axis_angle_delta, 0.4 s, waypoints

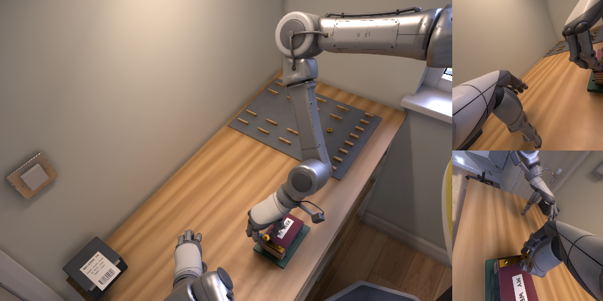R 459 -20 78, -1 1 -100, 84 54 0, 11, tips 16 36 134, 26 63 135, 7 62 135, -11 47 60. L 610 87 67, 5 -33 -94, -53 79 -31, 104, tips 9 10 133, 25 -112 135, 6 -113 135, -11 -113 131. Base. Camera 342 417 956, 28 -60 -75, -94 -33 -9

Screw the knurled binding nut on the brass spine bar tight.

right position: -0.2 -0.1 -0.1; rotation: -0.02 0.00 -1.00 49.1; gripper: 0.0; thumb: -0.1 1.3 -0.4; index: -0.1 -0.6 -0.2; middle: 0.0 -0.5 -0.2; ring: 0.0 0.0 0.0
left position: 0.1 0.0 -0.1; rotation: 0.95 0.28 0.16 0.1
base: 0.0 0.0 0.0
